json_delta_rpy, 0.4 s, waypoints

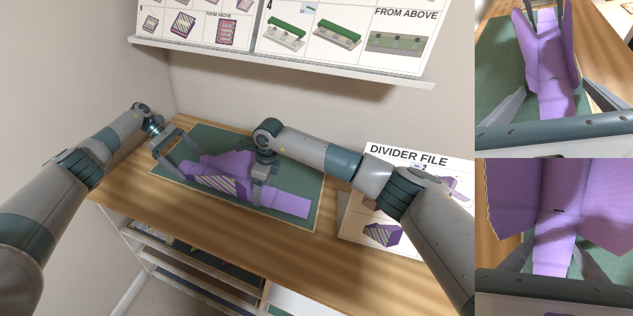R 632 21 22, 0 1 -100, 97 -24 0, 87. L 700 294 43, -18 -72 -67, -97 24 0, 128. Base. Head 10 43. Camera 139 17 650, 71 13 -69, 18 -98 0

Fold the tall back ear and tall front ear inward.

{"right": {"position": {"x": 0.1, "y": 0.3, "z": -0.9}, "rotation": {"roll": -0.3, "pitch": -0.3, "yaw": -0.1}, "grip": 0.58}, "left": {"position": {"x": -17.0, "y": -65.6, "z": -11.3}, "rotation": {"roll": 0.3, "pitch": -0.1, "yaw": 0.1}, "grip": 0.95}, "base": {"forward": -0.3, "left": 0.2, "turn_left": 0.0}}
